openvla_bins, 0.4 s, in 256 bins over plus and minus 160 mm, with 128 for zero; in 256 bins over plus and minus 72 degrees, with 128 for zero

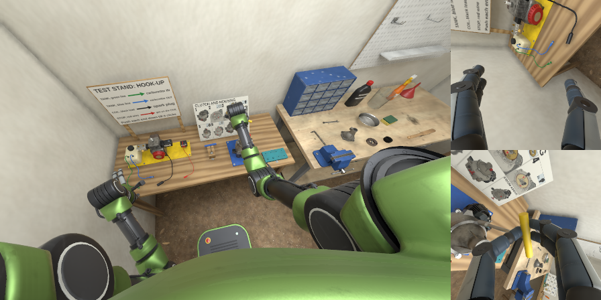R 113 -192 936, 37 -31 88, 26 -87 -42, 7, tips 0 -13 143, 12 11 146, -12 12 146. L -458 162 706, -47 -17 87, 39 84 38, 126, tips 0 75 145, 12 -74 147, -12 -74 147. Base. Head -12 58. Camera 1834, 0 -53 -85

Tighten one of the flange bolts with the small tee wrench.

132 123 131 128 161 181 0 128 128 128 128 128 128 128 128 128 127 128 128 128 128 128 255 128 128 128 128 128 128 128 128 128 128 128 128 128 128
